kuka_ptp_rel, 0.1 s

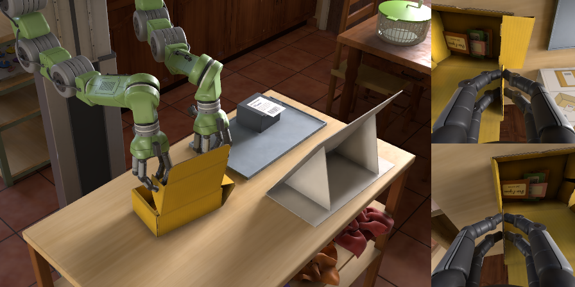R joints -11 17 57 37 42 -126 -31, 633 -99 171, 17 -1 -99, 6 100 0, 0, tips 18 -7 146, 18 7 146, -18 8 146, -18 -6 146. L joints -13 15 65 28 38 -121 -32, 631 88 171, 18 1 -98, -8 100 0, 0, tips 18 5 146, 18 -9 146, -18 -7 146, -18 7 146. Torso joints 752. Base. Camera 1579 -599 1068, -66 48 -59, 57 82 3

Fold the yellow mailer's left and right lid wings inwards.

R: PTP_REL {A1 -0.01, A2 -0.28, A3 0.16, A4 0.16, A5 0.01, A6 -0.03, A7 0.02}
L: PTP_REL {A1 -0.01, A2 -0.15, A3 0.15, A4 0.07, A5 0.03, A6 -0.07, A7 0.05}
L: GRIP(0.4)
